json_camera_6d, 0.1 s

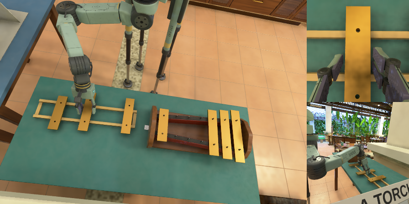R -321 37 817, -15 73 66, -99 -12 -9, 52. Base. Camera 1592, 13 -40 -91
{"arm": {"position": [-0.321, 0.037, 0.817], "rotation": [-0.014, 0.671, -0.742, -0.989, -0.118, -0.088], "gripper": 0.052}, "base": [0.000, 0.000, 0.000]}

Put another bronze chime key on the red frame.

{"arm": {"position": [-0.322, 0.037, 0.818], "rotation": [-0.014, 0.671, -0.741, -0.989, -0.118, -0.088], "gripper": 0.034}, "base": [0.000, 0.000, 0.000]}
